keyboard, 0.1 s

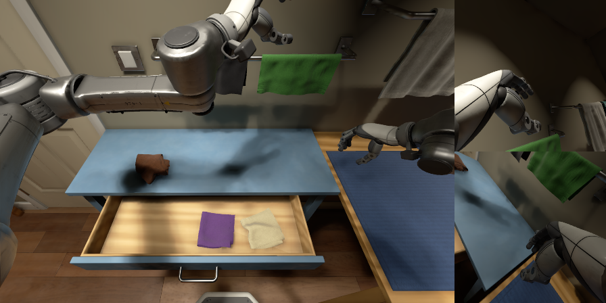R 403 461 416, -5 99 10, -47 -11 88, 47, tips 13 19 134, 25 82 136, 7 83 135, -11 83 131. L 122 92 443, 83 34 45, -4 84 -55, 61, tips 12 -12 134, 25 -90 136, 6 -90 136, -12 -90 132. Base. Head 0 47. Camera 1413, 0 73 68, 100 0 0

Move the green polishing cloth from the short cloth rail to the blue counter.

R> x1 L> d3 f9 w11 k3 q5 j4
